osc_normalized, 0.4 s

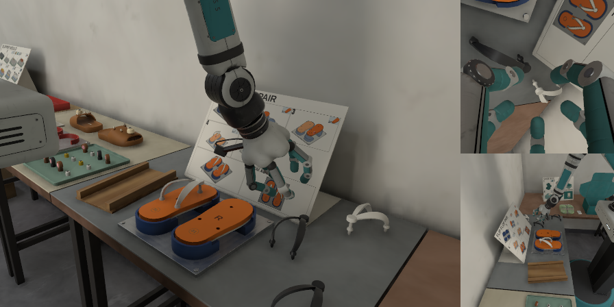R 582 -186 138, 53 -18 -83, 70 -46 55, 58, tips 0 -37 147, 35 -11 147, 22 30 146, -21 30 147, -35 -11 147. Base. Camera -12 -563 459, 69 63 -36, 68 -73 3

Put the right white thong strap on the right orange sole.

[0.142, -0.181, -0.027, -0.338, 0.286, 0.641, 0.26, 0.000, 0.000, 0.000, 0.000, 0.000, 0.000, 0.000, 0.000, 0.000, 0.000, 0.000, 0.000, 0.000, 0.000, 0.000, 0.000, 0.000, 0.000]
